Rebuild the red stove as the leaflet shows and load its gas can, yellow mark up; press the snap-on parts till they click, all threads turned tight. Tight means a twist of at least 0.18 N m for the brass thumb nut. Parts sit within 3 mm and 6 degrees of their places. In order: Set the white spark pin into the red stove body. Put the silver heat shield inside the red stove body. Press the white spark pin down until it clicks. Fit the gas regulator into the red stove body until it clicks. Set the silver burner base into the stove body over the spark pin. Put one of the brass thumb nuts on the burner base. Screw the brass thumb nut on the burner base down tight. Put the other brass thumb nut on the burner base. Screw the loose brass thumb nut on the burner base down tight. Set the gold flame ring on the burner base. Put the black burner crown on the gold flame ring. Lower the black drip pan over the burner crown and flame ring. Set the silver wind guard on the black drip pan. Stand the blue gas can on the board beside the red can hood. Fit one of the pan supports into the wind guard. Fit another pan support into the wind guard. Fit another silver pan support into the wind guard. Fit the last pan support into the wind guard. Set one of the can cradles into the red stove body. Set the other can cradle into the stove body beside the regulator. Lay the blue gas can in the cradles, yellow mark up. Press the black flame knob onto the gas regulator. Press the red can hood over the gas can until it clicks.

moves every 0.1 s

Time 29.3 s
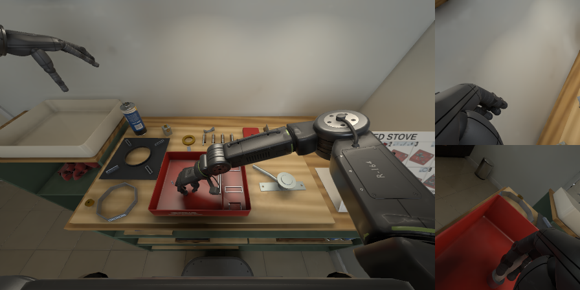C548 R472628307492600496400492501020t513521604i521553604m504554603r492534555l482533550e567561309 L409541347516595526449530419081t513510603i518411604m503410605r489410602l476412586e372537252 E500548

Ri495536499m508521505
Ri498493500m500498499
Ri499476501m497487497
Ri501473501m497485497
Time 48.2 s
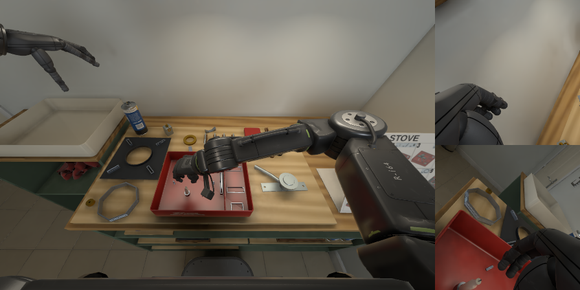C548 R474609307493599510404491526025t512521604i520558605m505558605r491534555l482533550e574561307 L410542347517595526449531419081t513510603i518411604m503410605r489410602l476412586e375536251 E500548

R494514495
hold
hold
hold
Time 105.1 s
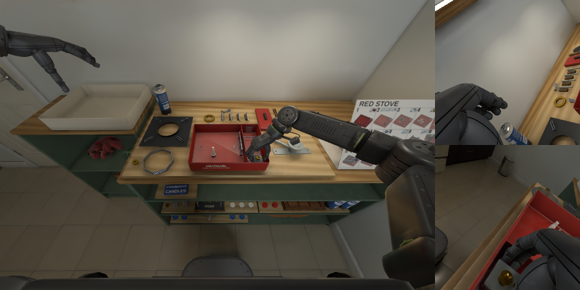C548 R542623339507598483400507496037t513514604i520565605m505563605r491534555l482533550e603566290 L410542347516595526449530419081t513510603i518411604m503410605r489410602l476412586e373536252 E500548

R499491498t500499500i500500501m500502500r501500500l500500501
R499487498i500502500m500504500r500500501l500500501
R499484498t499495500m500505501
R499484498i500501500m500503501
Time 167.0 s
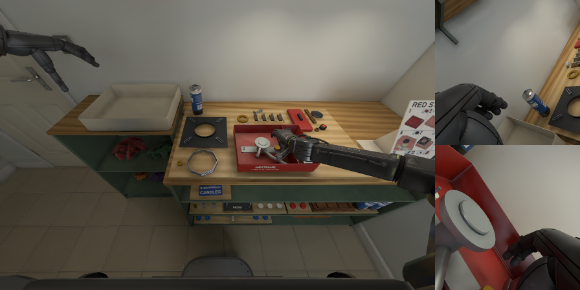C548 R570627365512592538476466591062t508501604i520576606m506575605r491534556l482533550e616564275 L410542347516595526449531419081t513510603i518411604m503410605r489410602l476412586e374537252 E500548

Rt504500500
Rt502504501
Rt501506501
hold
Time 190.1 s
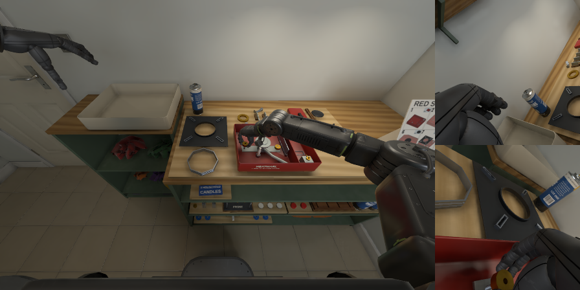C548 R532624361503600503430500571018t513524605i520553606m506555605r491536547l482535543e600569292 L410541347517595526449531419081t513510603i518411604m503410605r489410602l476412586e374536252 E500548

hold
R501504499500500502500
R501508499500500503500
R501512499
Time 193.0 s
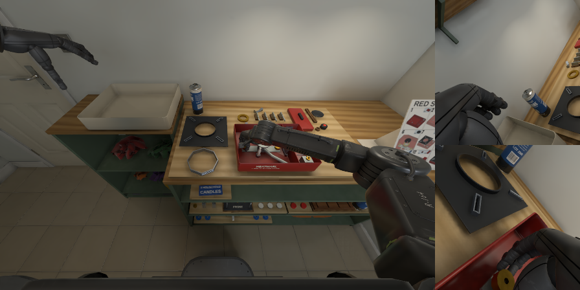C548 R532629361503600502475498597027t512519605i521558606m506560605r491536547l482535543e597574293 L410541347517595526449531419081t513510603i518411604m503410605r489410602l476412586e375536252 E500548

Rt500484500i499518499m500517500r500498506l500498505
Rm500512500
Rm500506500r500500503l500500502
Ri500502500r500500503l501500501
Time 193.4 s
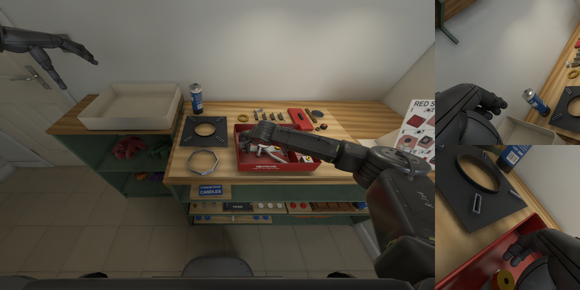C548 R532629361503600502475498597059t512504605i520575605m506576605r491534553l481533548e597574293 L410541347517595526449531419081t513510603i518411604m503410605r489410602l476412586e375536252 E500548

Rr500500502l501500501
hold
Rr500500501l500500501
R500498499l500500501
R501498500502501501500l500500501
R501496500507505502500
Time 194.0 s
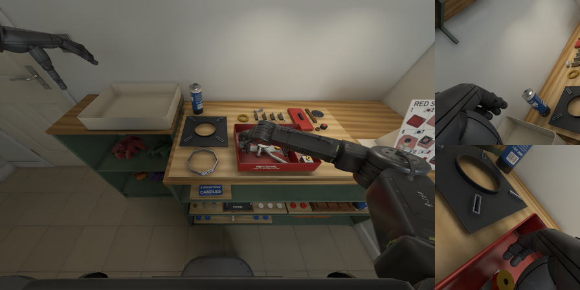C548 R531629361502600503475498597060t512503605i520576605m506576605r492534555l482533550e597574293 L410541347517595526449531419081t513510603i518411604m503410605r489410602l476412586e375536252 E500548

R501496501511508503500
R501495501513510504500
R501495501514511504500
R501494502515511504500
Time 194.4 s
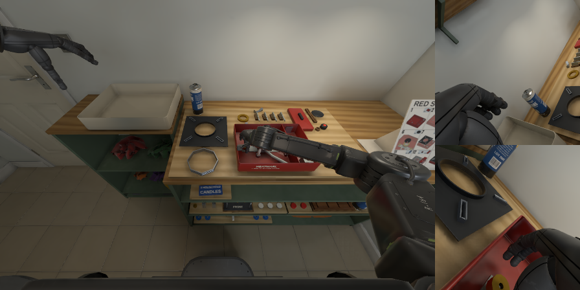C548 R532627362500599516486484598060t512503605i520576605m506576605r492534555l482533550e599577291 L410541347517595526449531419081t513510603i518411604m503410605r489410602l476412586e374536252 E500548

R501494502515511504500
R501494501514510504500
R501495501511508503500
R501496500506505502500
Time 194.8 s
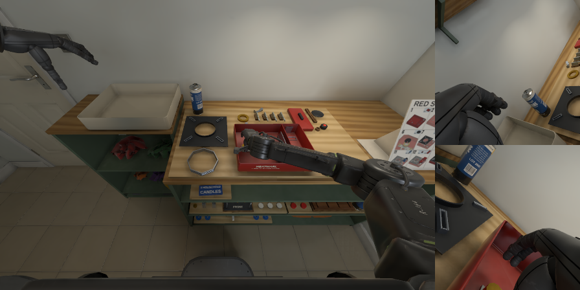C548 R532625364498595532498468595060t512503605i520576605m506576605r492534555l482533550e598582289 L410541347517595526449531419081t513510603i518411604m503410605r489410602l476412586e375536252 E500548

hold
hold
hold
R495500505e493498506
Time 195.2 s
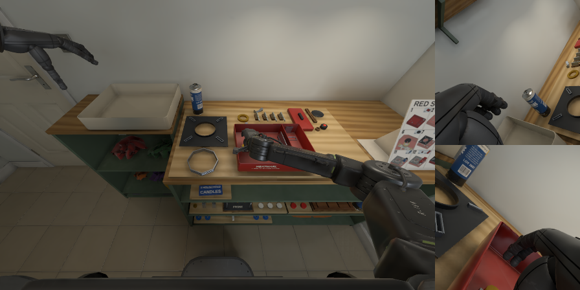C548 R532625364498594534500466594060t512503605i520576605m506576605r492534555l482533550e598582289 L410541347517595526449531419081t513510603i518411604m503410605r489410602l476412586e375536252 E500548

R490500511e487498511
R489500516
R493500517
R499499517t500503500
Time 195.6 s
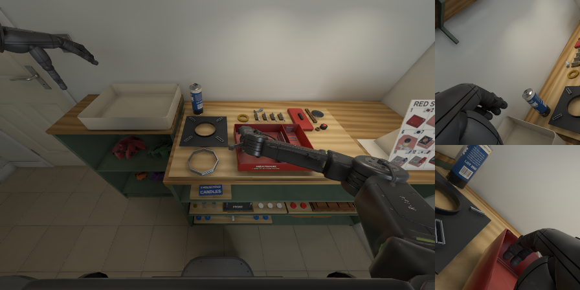C548 R528625369498594534500466594065t513498604i520576605m506576605r492534555l482533550e594582292 L410541347517595526449531419081t513510603i518411604m503410605r489410602l476412586e375536252 E500548

R504499516t500506500
R510499513t499507500
R514500509t497506500
R516500502t496504500
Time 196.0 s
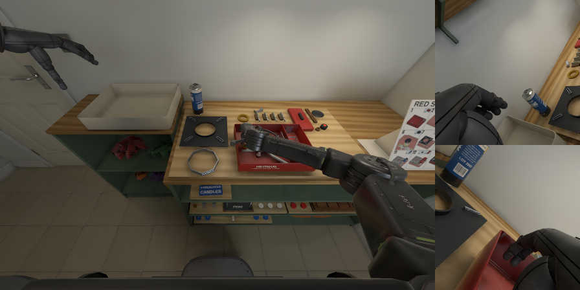C548 R531625373498594534501466594057t516506604i520576605m506576605r492534555l482533550e593581293 L410541347517595526449531419081t513510603i518411604m503410605r489410602l476412586e375536252 E500548

R515500496t495501500
R513500490t495499500
R510500486t496496500
R504500483t497493500
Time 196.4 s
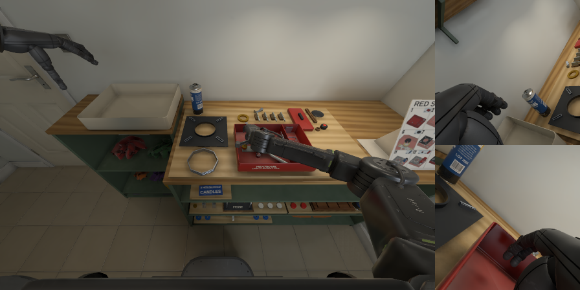C548 R535625371498594534501466594051t511512605i520576605m506576605r492534555l482533550e597581290 L410541347517595526449531419081t513510603i518411604m503410605r489410602l476412586e375536252 E500548

R499500482t498490500
R493500484t501488499e501500499
R488500488t504488499
R485500495t506489499
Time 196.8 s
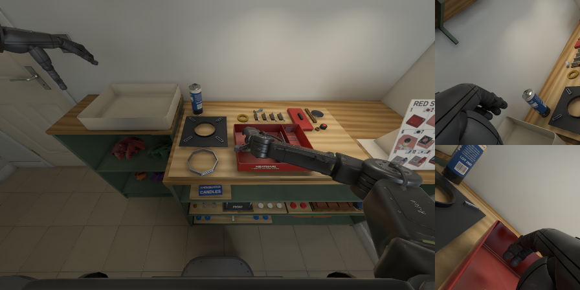C548 R532625366499594534500466594062t506501603i520576605m506576605r492534555l482533550e598581289 L410541347516595526449531419081t513510603i518411604m503410605r489410602l476412586e374537252 E500548

R484500501t508494500
R487500507t509498501
R491499512t508501501
R497499515t506504501
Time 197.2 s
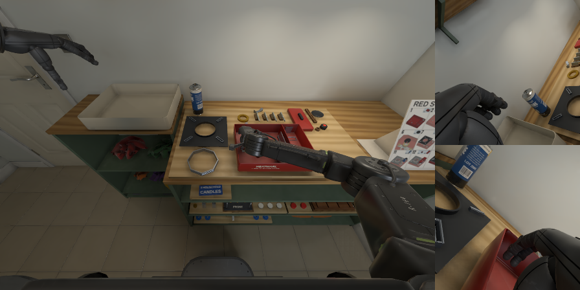C548 R529625369499594534500466594067t515496604i520576605m506576605r492534555l482533550e594582292 L410541347517595526449531419081t513510603i518411604m503410605r489410602l476412586e375536252 E500548

R503499516t503505501
R508499512t500506500
R512499508t498505500
R515499502t496505500
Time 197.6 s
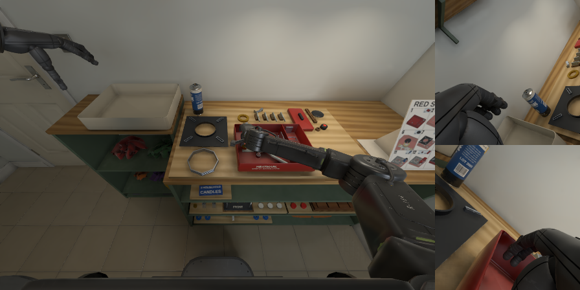C548 R531625373498594534501466594061t520502604i520576605m506576605r492534555l482533550e593582293 L410541347517595526449531419081t513510603i518411604m503410605r489410602l476412586e375536252 E500548

R516500497t494503500
R514500490t492501500
R511500485t491498500e512496493
R505500482t491494500
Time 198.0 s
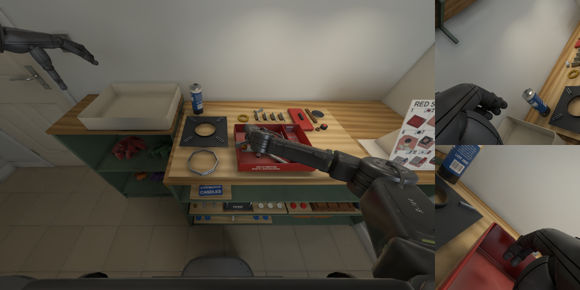C548 R535625371498594534501466594050t513513604i520576605m506576605r492534555l482533550e597581290 L410541347517595526449531419081t513510603i518411604m503410605r489410602l476412586e375536251 E500548

R499501482t493490500
R493501484t496487499
R488501488t501485499
R485501494t505486499
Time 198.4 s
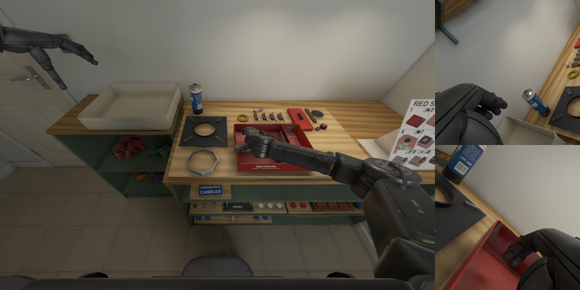C548 R532625367499594534500466594061t504502603i520576605m506576605r492534555l482533550e598581289 L410541347516595526449531419081t513510603i518411604m503410605r489410602l476412586e374536252 E500548

R484500500t507491500
R487499507t509497501
R492499512t506501501
R498499515t505504501
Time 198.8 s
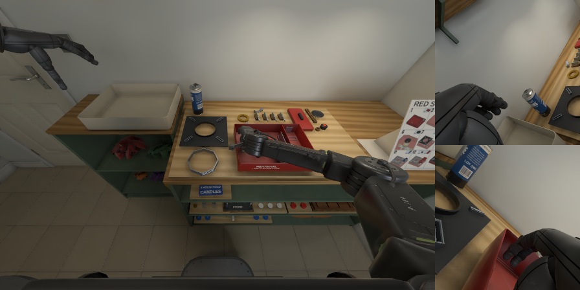C548 R529625369498594534500466594068t513494604i520576605m506576605r492534555l482533550e594582292 L410541347517595526449531419081t513510603i518411604m503410605r489410602l476412586e375536252 E500548

R504499515t503506501
R509500512t500507500
R513500508t498507500
R515500502t495506500
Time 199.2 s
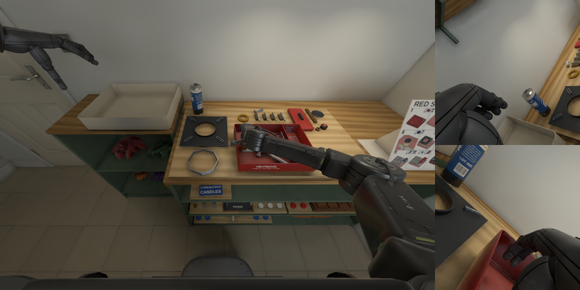C548 R531625373498594534501466594060t519503604i520576605m506576605r492534555l482533550e593582293 L410541347517595526449531419081t513510603i518411604m503410605r489410602l476412586e375536252 E500548

R516500496t494503500
R514500490t492501500
R511500485t491497500
R505500482t492494500e509498494
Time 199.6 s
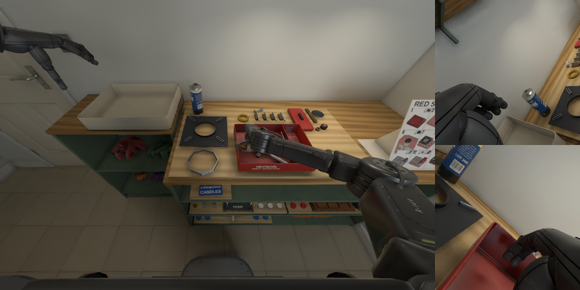C548 R535625371498594534501466594051t512512604i520576605m506576605r492534555l482533550e597581290 L410541347517595526449531419081t513510603i518411604m503410605r489410602l476412586e375536252 E500548

R499500481t494490499
R493501484t498488499
R488501488t502487499
R485501494t505489500
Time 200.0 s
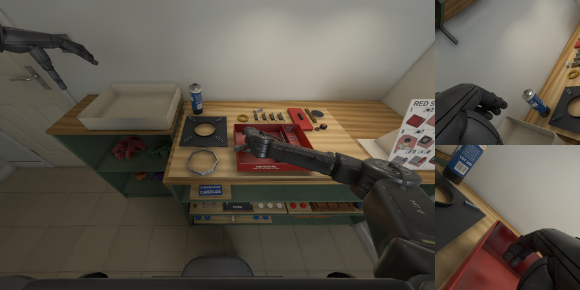C548 R533625367499594534500466594059t504503603i520576605m506576605r492534555l482533550e598581289 L410541347516595526449531419081t513510603i518411604m503410605r489410602l476412586e374536252 E500548

R484500500t508493500
R487500507t509497501
R491500512t510501501
R497500515t508504501
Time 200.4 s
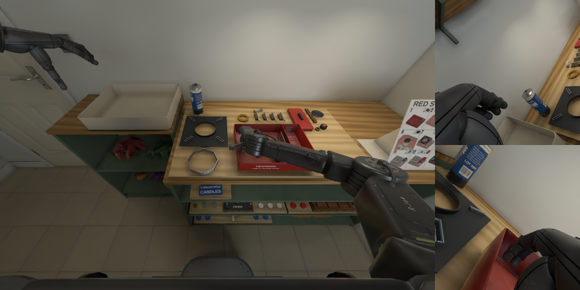C548 R529625369499594534500466594068t514495604i520576605m506576605r492534555l482533550e594582292 L410541347517595526449531419081t513510603i518411604m503410605r489410602l476412586e375536252 E500548

R503500515t505507501
R508500512t501507500
R512499508t499506500
R515499502t497505500
